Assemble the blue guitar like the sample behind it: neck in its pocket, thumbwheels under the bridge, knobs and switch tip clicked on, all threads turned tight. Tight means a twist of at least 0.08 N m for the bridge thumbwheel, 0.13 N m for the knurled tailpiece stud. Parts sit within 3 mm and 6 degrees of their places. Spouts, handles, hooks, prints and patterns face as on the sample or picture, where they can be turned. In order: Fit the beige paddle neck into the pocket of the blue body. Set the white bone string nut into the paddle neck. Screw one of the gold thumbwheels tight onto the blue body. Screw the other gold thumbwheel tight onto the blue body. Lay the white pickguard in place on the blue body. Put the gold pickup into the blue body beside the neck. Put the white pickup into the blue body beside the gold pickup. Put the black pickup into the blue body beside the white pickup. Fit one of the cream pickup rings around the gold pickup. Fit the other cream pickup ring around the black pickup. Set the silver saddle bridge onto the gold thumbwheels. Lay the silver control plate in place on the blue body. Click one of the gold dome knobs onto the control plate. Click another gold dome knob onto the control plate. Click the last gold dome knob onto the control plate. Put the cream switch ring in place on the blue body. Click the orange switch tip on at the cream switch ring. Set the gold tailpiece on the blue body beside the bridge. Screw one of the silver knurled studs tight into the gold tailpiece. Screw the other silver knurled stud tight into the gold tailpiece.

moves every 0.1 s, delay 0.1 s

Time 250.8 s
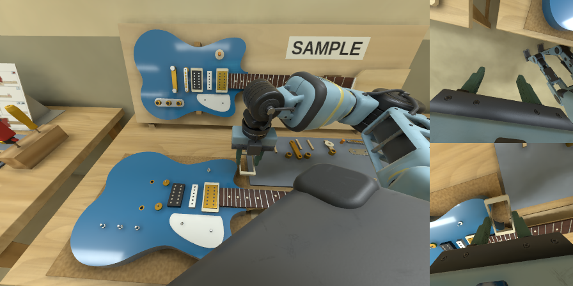C545 R522594321500600500600500492046e599551329 L386572227500600500600500493069e379541155 E468545

R438500476500498501500e428505518
R438500474e428503511
R440500473e429502504
R444502475500499501500e436501498
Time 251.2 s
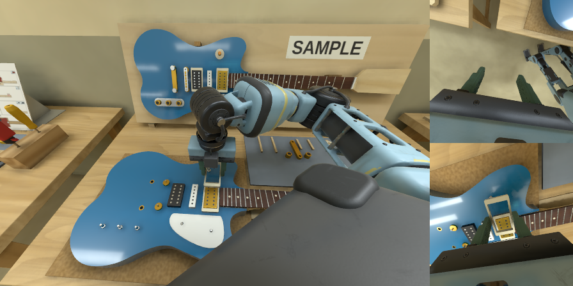C545 R496594311500600500600500494046e567553337 L386572227500600500600500493069e379541155 E468545

R450505478
R464506484500499501500
R478505490
R489503496
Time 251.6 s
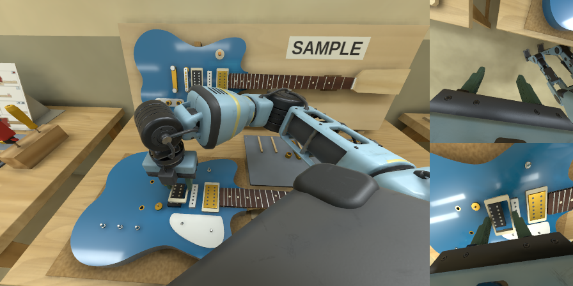C545 R475595301500600500600500495046e544554335 L386572227500600500600500493069e379541155 E468545

hold
hold
hold
hold
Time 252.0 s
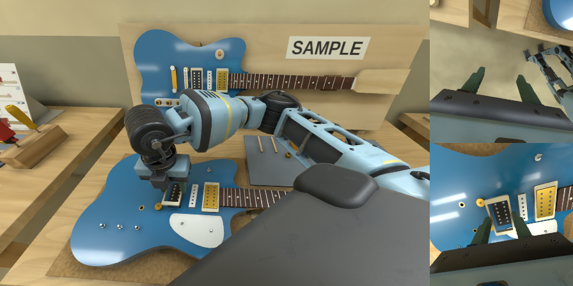C545 R472596300500600500600500495046e541555334 L386572227500600500600500493069e379541155 E468545

R501506499
R501512498500499500500
R501513499
R501510500
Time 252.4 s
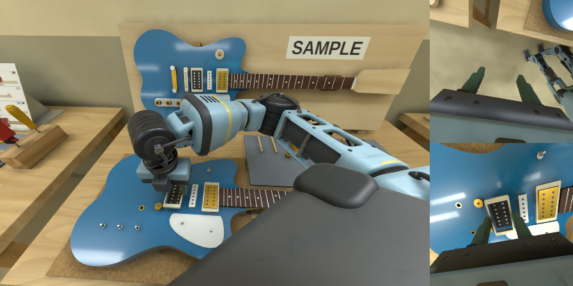C545 R472600299500600500600500496046e541557334 L386572227500600500600500493069e379541155 E468545

R501510500
R500509500
R500506500
hold
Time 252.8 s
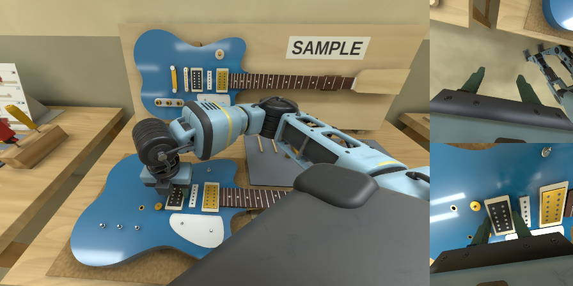C545 R472603299500600500600500496046e542558334 L386572227500600500600500493069e379541155 E468545

hold
R500501500500500500510
R500501500500500500507
hold
hold
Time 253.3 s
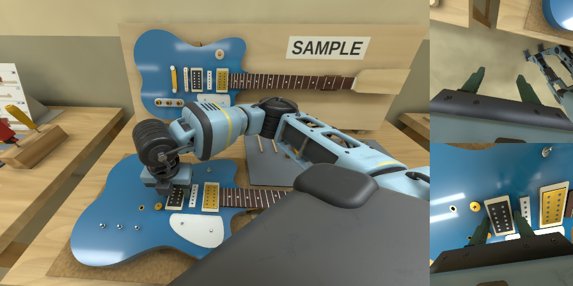C545 R472604299500600500600500496053e542559334 L386572227500600500600500493069e379541155 E468545

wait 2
R500492500
R500482500
R504473502500501500500e502481503
R510469504500503499471e508470505
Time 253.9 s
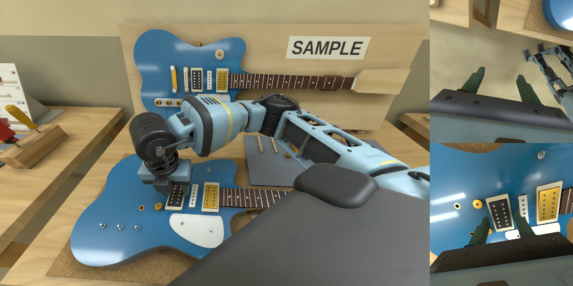C545 R473598299500600500600500496053e541557334 L386572227500600500600500493069e379541155 E468545

R524477509500507500500e525476507
R538490513500510500500e541490507
R550498517500513500500
R556500519500515499500
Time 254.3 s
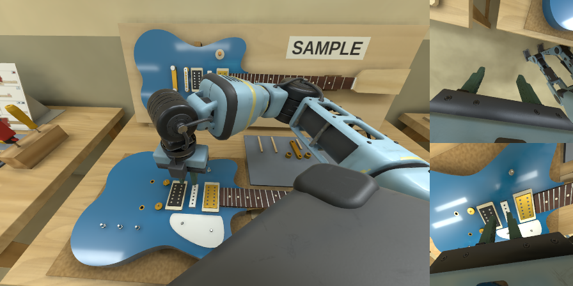C545 R485590304500600500599500484024e552548337 L386572227500600500600500493069e379541155 E468545

R558502520500516499500
R557502520500516500500
R557502519500516500500
R557501519500516499500
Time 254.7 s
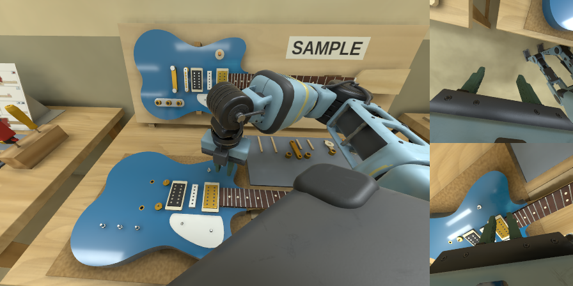C545 R510591313499600500592501461024e580549335 L386572227500600500600500493069e379541155 E468545

R558501520500515499500
R558502520500515499500
R557502520500516499500
R557501520500516500500
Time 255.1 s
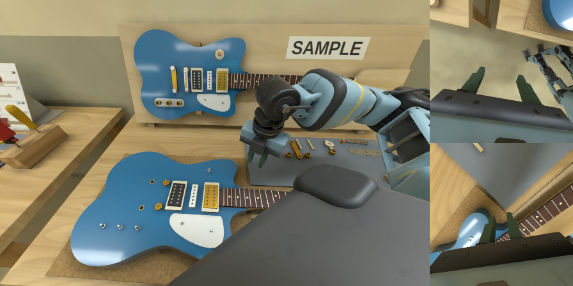C545 R535592322500600500580500440024e609548323 L386572227500600500600500493069e379541155 E468545

R557501521500516500500
R557501521500516499500
R557502520500516499500e532493457
R557501520500516500500e525495458
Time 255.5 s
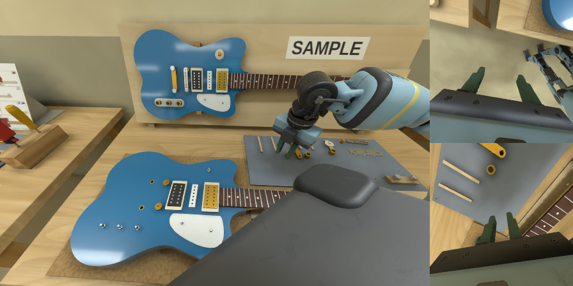C545 R560593331500600500564500423024e630544303 L386572227500600500600500493069e379541155 E468545

R558501520500516500500e520497462
R558501520500515499500
R557502521501515499500
R557502521501516499500
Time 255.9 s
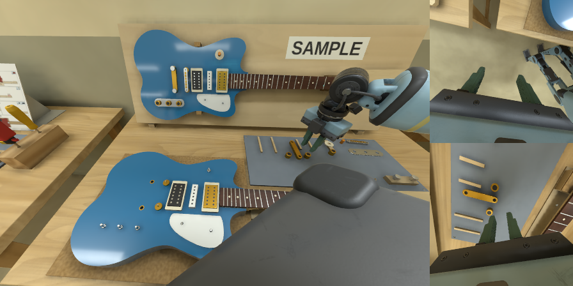C545 R585593341500600500544500410024e639542286 L386572227500600500600500493069e379541155 E468545

R557501520500516499500
R557501520500516499500e503499490
R557502521500516500500e502503494
R557501521500515500500
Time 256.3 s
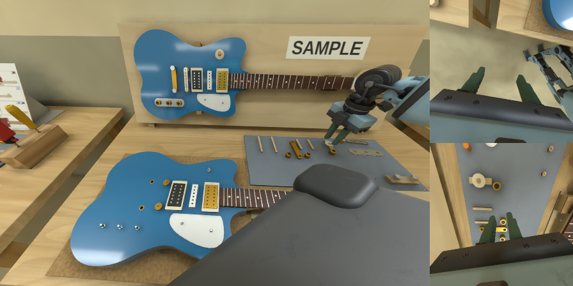C545 R611594350500600500520500402024e642540279 L386572227500600500600500493069e379541155 E468545

R557501521501515499500
R556502520501516499500
R556503521500515499500e495504514
R555505521500513499500
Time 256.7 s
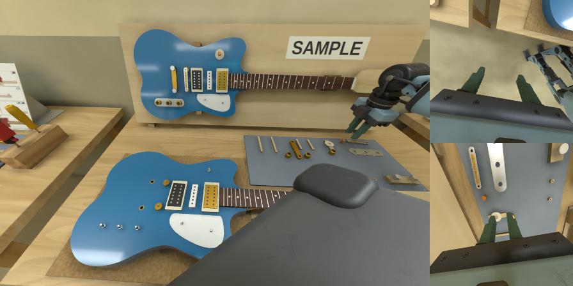C545 R636595359500600500496500400024e641540280 L386572227500600500600500493069e379541155 E468545

R549509519501509499500
R540512516501505499500
R529512512
R518510508500501499500
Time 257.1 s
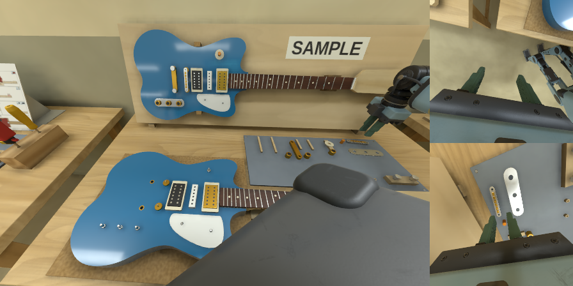C545 R656599366500600500484500401024e638542289 L386572227500600500600500493069e379541155 E468545

R508506505
hold
hold
hold
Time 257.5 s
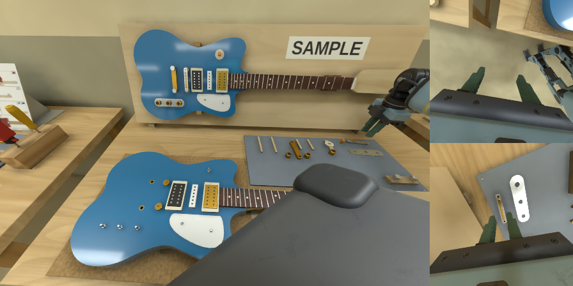C545 R659601368500600500484500401024e636543294 L386572227500600500600500493069e379541155 E468545

R500506500
R499514500
R499524500
R499529500
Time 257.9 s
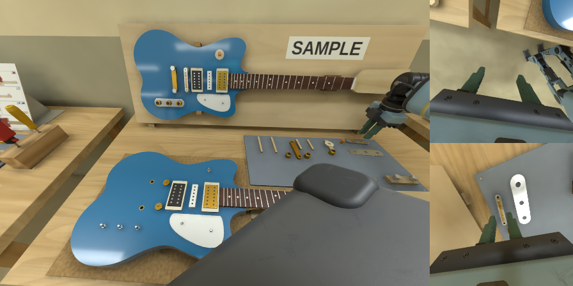C545 R659605368500600500484500401024e636543294 L386572227500600500600500493069e379541155 E468545

R500525500
R500516500
R500508499
hold
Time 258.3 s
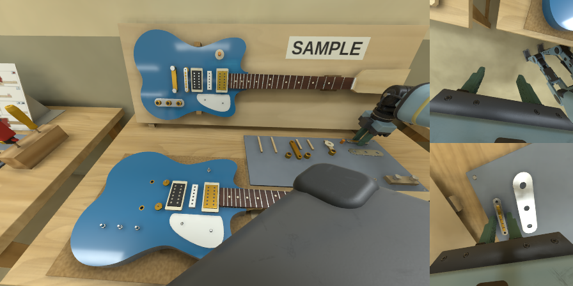C545 R659615368501600500484500401024e635544295 L386572227500600500600500493069e379541155 E468545

hold
R500499500500500501483
hold
hold
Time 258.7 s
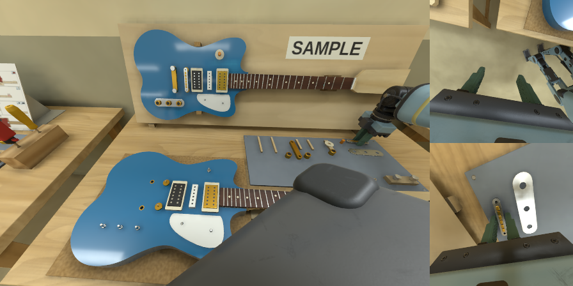C545 R659615367500600500484500401014e635544295 L386572227500600500600500493069e379541155 E468545

hold
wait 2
R500492500
R500482500
R499467500500499499500e504499495
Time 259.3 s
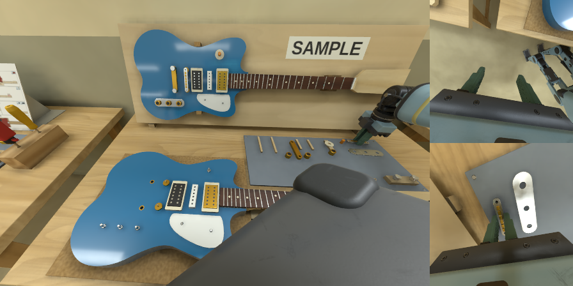C545 R659614367500600500484500401013e635544295 L386572227500600500600500493069e379541155 E468545

R496457500
R487461496500497500500
R476472492500494500500
R461485487500490500500
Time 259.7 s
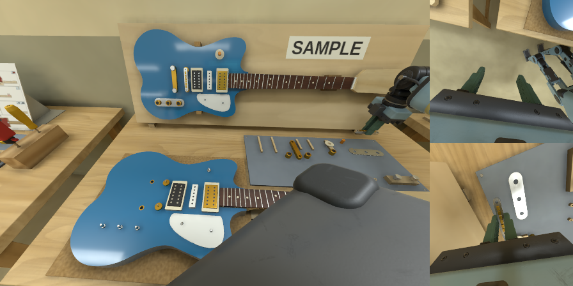C545 R655596366500600500488500401013e638542289 L386572227500600500600500493069e379541155 E468545

R449495483500487501500e510498476
R443500481499486501500e507500481
R441501481499485501500e505500485
R441502480499485501500
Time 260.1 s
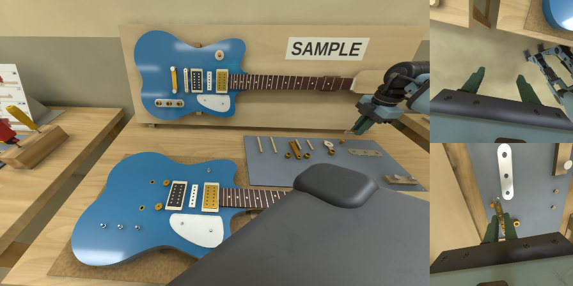C545 R636594360501600501504501400013e641542282 L386572227500600500600500493069e379541155 E468545

R441500480499485501500
R441502480499485501500
R440501481499485501500e498502506
R441501481499485501500e496504512
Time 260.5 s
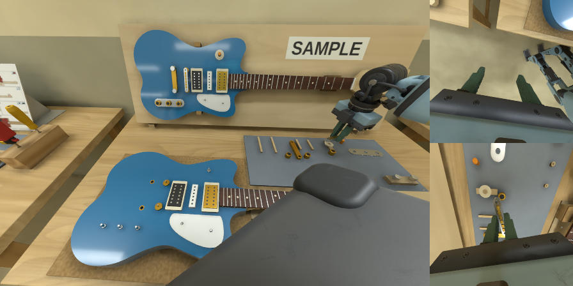C545 R611594351501600500527500404013e642541279 L386572227500600500600500493069e379541155 E468545

R441501481499485501500e495505516
R442500481500486501500
R441501481500485501500
R441500481499485501500
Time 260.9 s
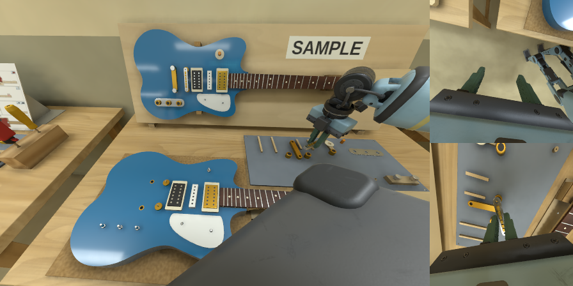C545 R586594342501600500547500412013e639542286 L386572227500600500600500493069e379541155 E468545

R441500481499485501500
R442501481500485500500
R443500481500486500500
R442500481500486501500
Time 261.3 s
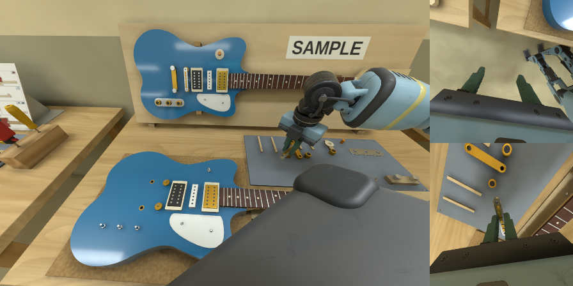C545 R560594334500600500566500425013e631544302 L386572227500600500600500493069e379541155 E468545

R442500481499485501500e456507545
R443500481499485500500e452505543
R443500482500486500500e446504540
R442501481500486501500
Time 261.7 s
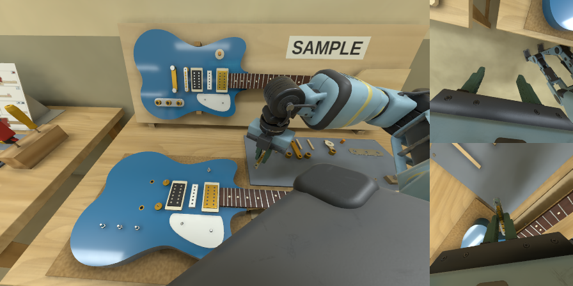C545 R535594325501600500581500441013e612547321 L386572227500600500600500493069e379541155 E468545

R442500481500485501500
R442499482500485501500
R442500482500485500500e435501519
R442500481500485500500
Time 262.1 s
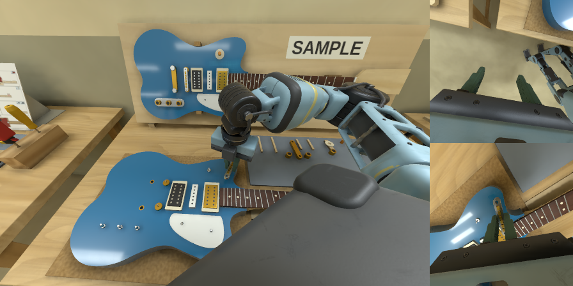C545 R510594316500600500592500460013e584550334 L386572227500600500600500493069e379541155 E468545

R442500481500485501500
R442500481500485501500
R442500481500486501500
R446502483500489501500
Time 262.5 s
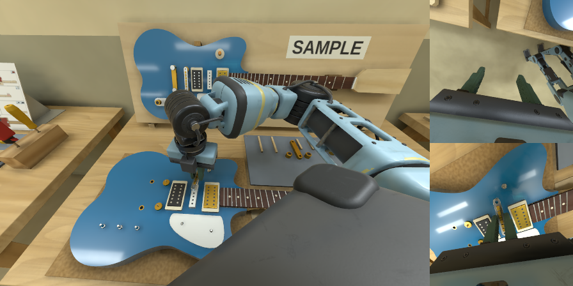C545 R484594307501600500598499482013e555550337 L386571226500600500600500493069e379541155 E468545

R453505485500491501500
R466506489
R478505493
R490503497500500500500
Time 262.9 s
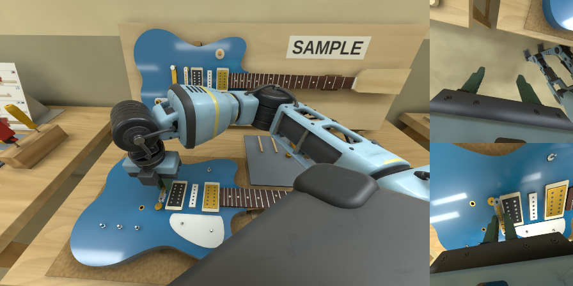C545 R464595300500600500600500495013e535551333 L386572226500600500600500493069e379541155 E468545

hold
hold
hold
hold
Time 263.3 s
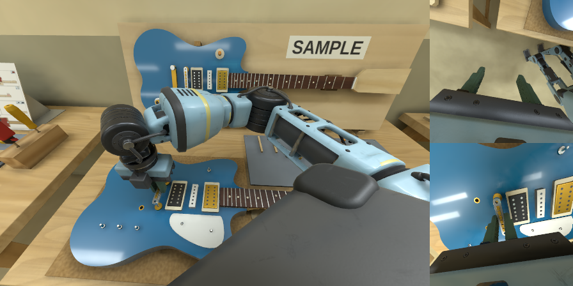C545 R462596299500600500600500495013e532551332 L386572226500600500600500493069e379541155 E468545

R500504500e501498500
R500508500
R500509500
R500508500
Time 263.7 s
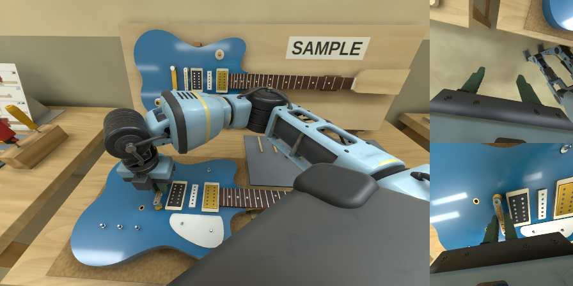C545 R462599300500600500600500495013e532551332 L386572227500600500600500493069e379541155 E468545

R500507500
R500507500
R500505500500499500500
hold
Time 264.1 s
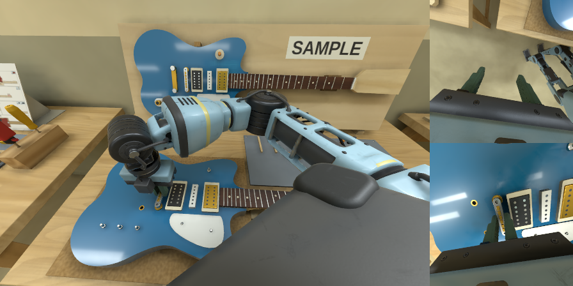C545 R462602300500600500600500495013e532553332 L386572227500600500600500493069e379541155 E468545

hold
R500501500500500500510
R500501500500500500507
hold
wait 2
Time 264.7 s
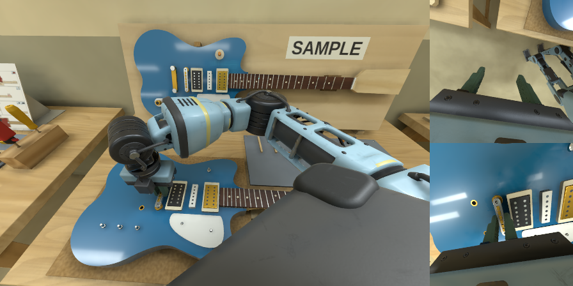C545 R462602300500600501600500496018e532553332 L386572227500600500600500493069e379541155 E468545

R500500500
hold
hold
R500491500
R501481500
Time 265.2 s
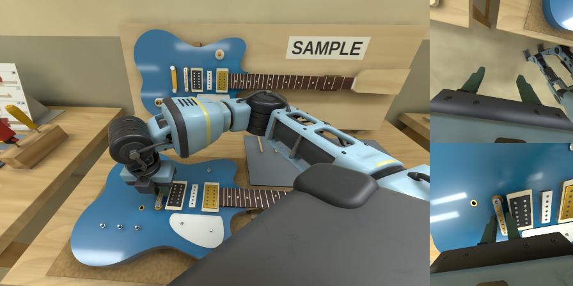C545 R462602300500600500600500496020e532553331 L386572227500600500600500493069e379541155 E468545

R504472501500501500500
R511470504500503500524
R526478509500507500500
R541490513500511500500
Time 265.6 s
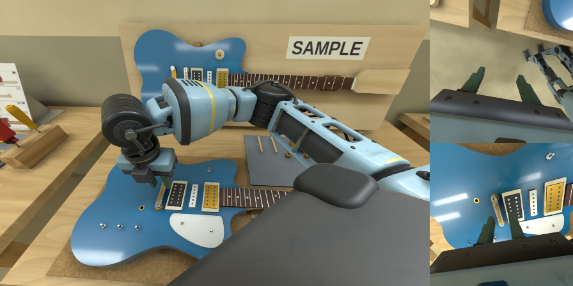C545 R465590301500600501600500493037e534548333 L386572227500600500600500493069e379541155 E468545

R552499516499513500500
R558502517499514500500
R560502517500515499500
R560502517500515499500
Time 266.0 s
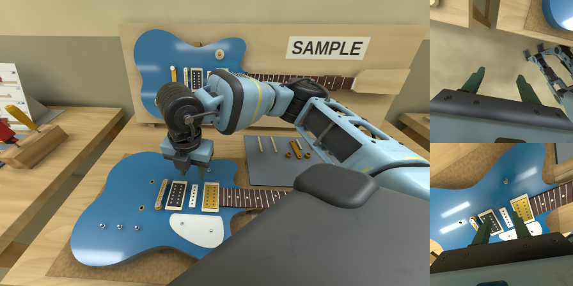C545 R488589308500600500596500473044e556548337 L386572227500600500600500493069e379541155 E468545

R560502518500515500500e568498491
R560502518500515500500e570496485
R560502517500515499500e568498479
R560502517500515499500e567497471
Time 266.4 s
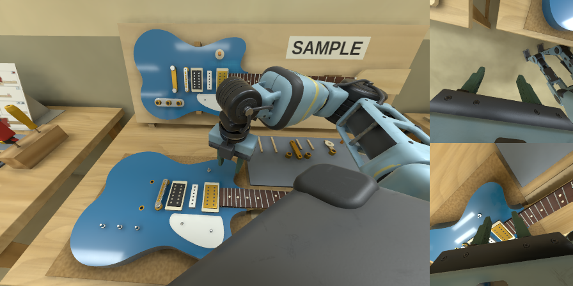C545 R515590316499600500588501452044e586547334 L386572226500600500600500493069e379541154 E468545

R560501517500515499500
R560502517500515499500
R560503516500515499500
R560501516500515500500
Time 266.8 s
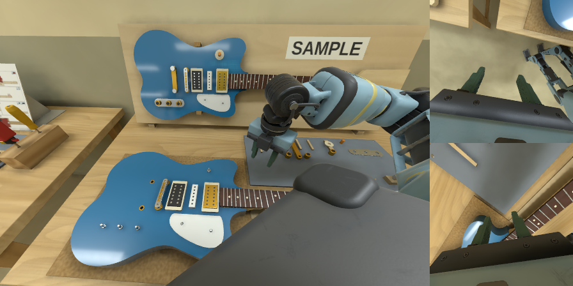C545 R541592324500600500574500433044e615547319 L386572227500600500600500493069e379541155 E468545

R560502515500515500500
R561502516500515499500e535493450
R560502515500515499500e527496453
R560501515500515500500
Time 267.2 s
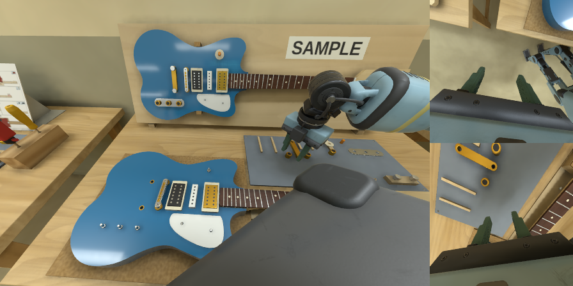C545 R567592332500600500557500418044e634543297 L386572227500600500600500493069e379541155 E468545

R560501515500515499500
R561502514500515499500
R561502514501515499500e508497471
R561502514501515499500e506499476
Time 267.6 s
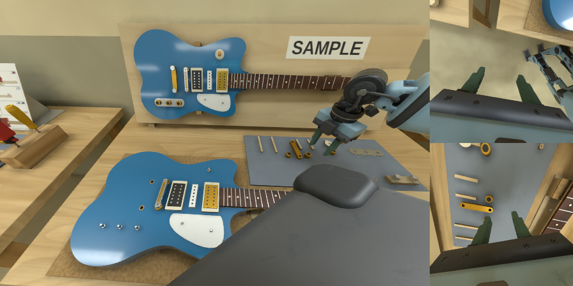C545 R594593338500600500537500407044e642540279 L386572227500600500600500493069e379541155 E468545

R561502514500515500500e504498482
R560502514500515500500e502497489
R560502515500515499500e501499495
R561502515501515499500e500501501
